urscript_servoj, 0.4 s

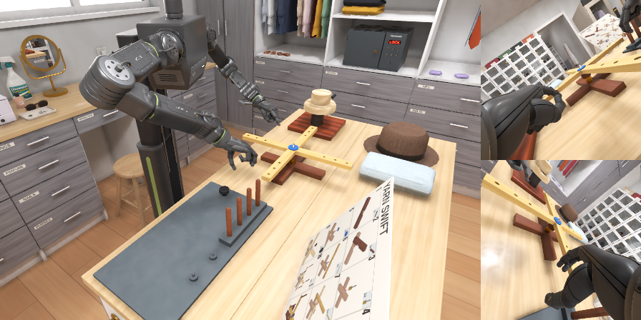R joints 22 94 -68 136 0 -30 70, 352 -300 101, 16 -4 -99, 90 42 13, 48, tips 13 9 104, 20 70 105, 5 70 105, -8 33 55, -18 32 50. L joints 13 50 -56 123 -3 -30 54, 417 73 76, 30 -34 -89, -77 47 -44, 0, tips 28 -66 79, 24 -92 102, 4 -33 54, -8 -32 49, -18 -32 46. Torso joints 839. Base. Camera 499 -1090 629, -16 83 -54, 98 18 -1
servoj([0.3771, 1.6373, -1.1866, 2.3718, -0.0010, -0.5210, 1.2173]) # right
rq_move(103) # right
set_thumb([0.013, 0.009, 0.104]) # right
set_index([0.020, 0.070, 0.105]) # right
set_middle([0.005, 0.070, 0.105]) # right
set_ring([-0.008, 0.033, 0.055]) # right
set_little([-0.018, 0.032, 0.050]) # right
servoj([0.2286, 0.8736, -0.9721, 2.1447, -0.0480, -0.5284, 0.9399]) # left
rq_move(255) # left
set_thumb([0.028, -0.066, 0.079]) # left
set_index([0.024, -0.092, 0.102]) # left
set_middle([0.004, -0.033, 0.054]) # left
set_ring([-0.008, -0.032, 0.049]) # left
set_little([-0.018, -0.032, 0.046]) # left
set_torso([0.839])
set_base([0.000, 0.000, 0.0000])

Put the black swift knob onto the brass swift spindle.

servoj([0.3390, 1.7608, -1.2872, 2.2300, 0.0500, -0.1879, 1.1806]) # right
rq_move(104) # right
set_thumb([0.013, 0.010, 0.104]) # right
set_index([0.020, 0.069, 0.105]) # right
set_middle([0.005, 0.069, 0.106]) # right
servoj([0.2296, 0.8733, -0.9725, 2.1442, -0.0472, -0.5292, 0.9395]) # left
set_ring([-0.008, -0.032, 0.050]) # left
set_base([0.000, 0.000, 0.0002])
